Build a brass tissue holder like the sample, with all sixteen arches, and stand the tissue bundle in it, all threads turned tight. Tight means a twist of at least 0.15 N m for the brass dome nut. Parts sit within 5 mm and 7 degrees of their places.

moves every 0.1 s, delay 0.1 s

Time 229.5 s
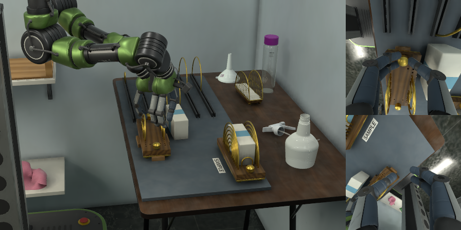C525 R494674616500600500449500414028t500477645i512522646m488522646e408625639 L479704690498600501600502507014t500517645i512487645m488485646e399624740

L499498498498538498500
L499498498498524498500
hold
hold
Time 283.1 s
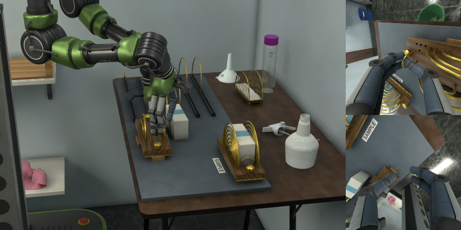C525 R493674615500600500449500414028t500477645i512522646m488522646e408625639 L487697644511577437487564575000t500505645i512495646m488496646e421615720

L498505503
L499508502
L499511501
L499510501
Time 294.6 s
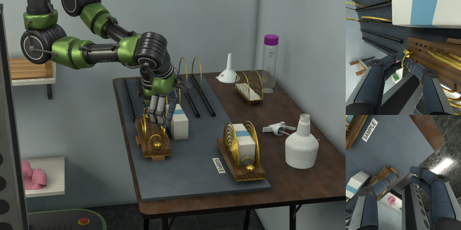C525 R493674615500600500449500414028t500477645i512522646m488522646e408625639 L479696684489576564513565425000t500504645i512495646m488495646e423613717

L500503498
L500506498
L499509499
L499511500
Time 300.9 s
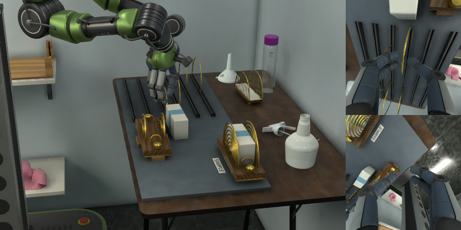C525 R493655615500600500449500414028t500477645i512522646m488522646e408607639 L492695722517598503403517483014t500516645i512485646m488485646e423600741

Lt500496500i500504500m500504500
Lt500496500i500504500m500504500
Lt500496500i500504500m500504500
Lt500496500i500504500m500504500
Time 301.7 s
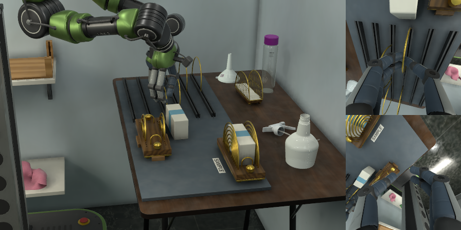C525 R493655615500600500449500414028t500477645i512522646m488522646e408607639 L492694722517598503403517483000t500507645i512494646m488493647e423600741

L499467495t500498499
L498461489500500499500t500497499i500502499m500502499
L498458478500500498500
L498459467500500497500
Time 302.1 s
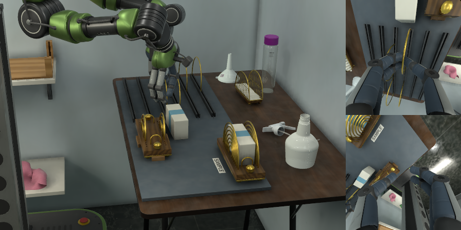C525 R493655615500600500449500414028t500477645i512522646m488522646e408607639 L492684720518598503403518483000t500506645i512494646m488494646e419602741

L497463455501500496500
L497469446501500495500
L496475439501500495500
L496480435500500495500
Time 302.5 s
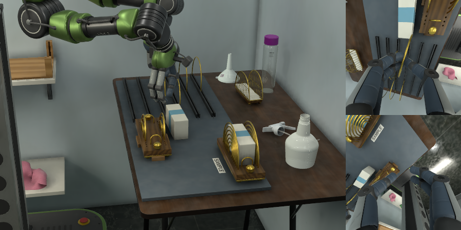C525 R493655615500600500449500414028t500477645i512522646m488522646e408607639 L492672705522597505404523483000t500505645i512494646m488494646e417602738

L496485434500500494500
L496491434500500494500
L496501438500500494500
L496511443500500495500
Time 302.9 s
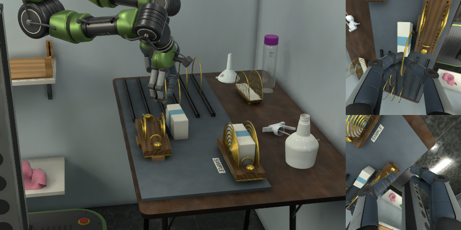C525 R493655615500600500449500414028t500477645i512522646m488522646e408607639 L492668683528596506406529483000t500505645i512494646m488494646e419600730

L497523453500500496500
L497532463500500497500
L498535476
L498534486499500498500
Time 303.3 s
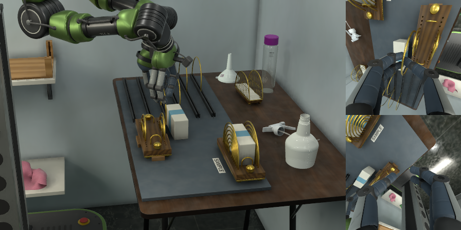C525 R493655615500600500449500414028t500477645i512522646m488522646e408607639 L492675668532594507407533484000t500505645i512494646m488494646e424596721

L498526494
L498518498
L498509501
hold
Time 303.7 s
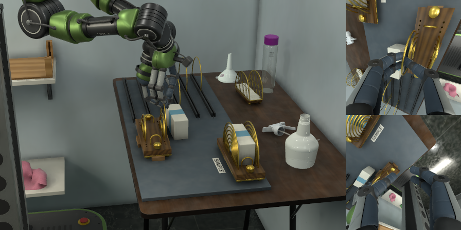C525 R494655615500600500449500414028t500477645i512522646m488522646e408607639 L492684665534594506408534483000t500505645i512494646m488494646e428592716

L499501501
hold
hold
hold
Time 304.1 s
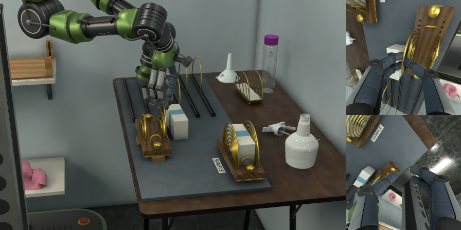C525 R493655615500600500449500414028t500477645i512522646m488522646e408607639 L492685665534594506408534483000t500505645i512494646m488494646e428592716

L498499501499499500500
L497500501498499500500
L496501501497498500500
L496502500496498499500
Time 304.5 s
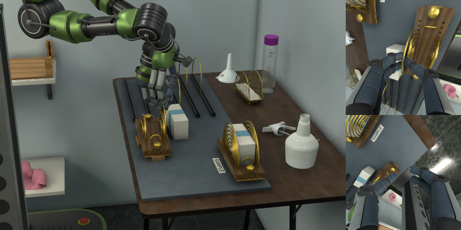C525 R493655615500600500449500414028t500477645i512522646m488522646e408607639 L491685665533594505408534482000t500505645i512494646m488494646e428592716

L497502500495498499500
L497502501496498499500
L497504501
L498505501
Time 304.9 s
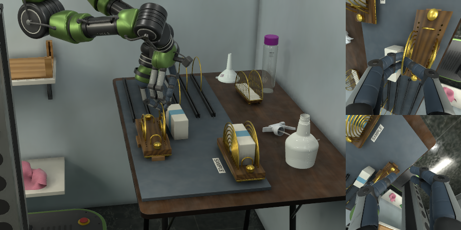C525 R493655615500600500449500414028t500477645i512522646m488522646e408607639 L490686665534594502408534479000t500505645i512494646m488494646e426594719

L498508501499500500500
L499508500
hold
hold
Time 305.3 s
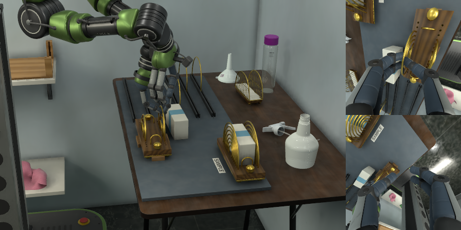C525 R493655615500600500449500414028t500477645i512522646m488522646e408607639 L490688665534594501408534478000t500505645i512494646m488494646e426594718

hold
hold
Li500501500
Lt500503500i500498500m500498500
L499500501t500510501i500491501m500491501
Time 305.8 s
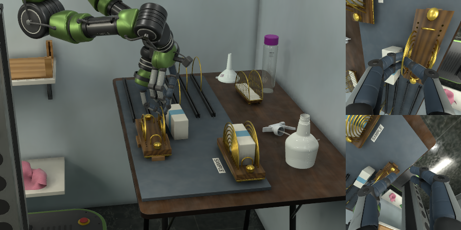C525 R493655615500600500449500414028t500477645i512522646m488522646e408607639 L490689665534594501408534478000t500505645i512494646m488494646e427593718

Lt500514501i500487501m500487501
hold
L499499501
Lm500497500
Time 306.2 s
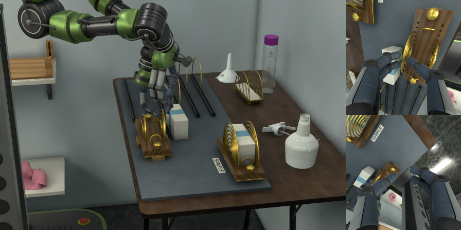C525 R493655615500600500449500414028t500477645i512522646m488522646e408607639 L490689665534594501408534478017t500518646i512484647m488484647e427593718

hold
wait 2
L496490501t500499500i500501500m500501500
L493480502
L492466506
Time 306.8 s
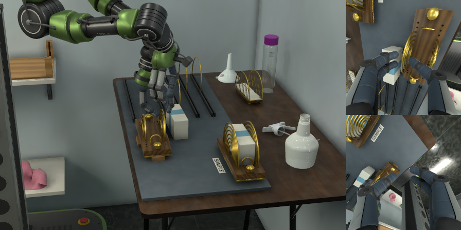C525 R493655615500600500449500414028t500477645i512522646m488522646e408607639 L490688665534594501408534478021t500520646i512481647m488481647e426594718

L494458514
L496462533500500501500
L497474552501501502500
L497487565501501503500
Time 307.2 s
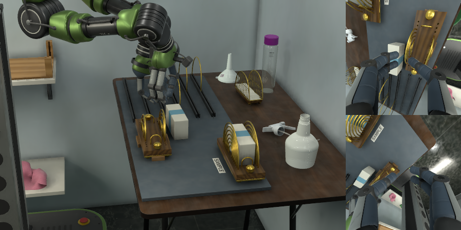C525 R493655615500600500449500414028t500477645i512522646m488522646e408607639 L488677669534594500408533478020t500519646i512482647m488482647e419598725

L497495571501501503500
L497499573501500503500
L496501573501500503500
L496502573501500503500
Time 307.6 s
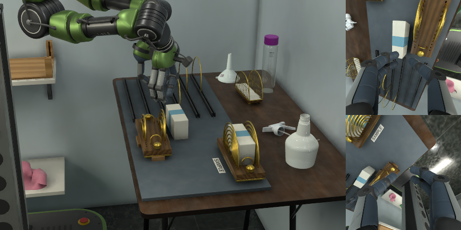C525 R494655615500600500449500414028t500477645i512522646m488522646e408607639 L487674690531595500407530479020t500519646i512482647m488482647e412603736

L496503573501501503500
L496503573502501503500
L497502573502501503500
L496502573
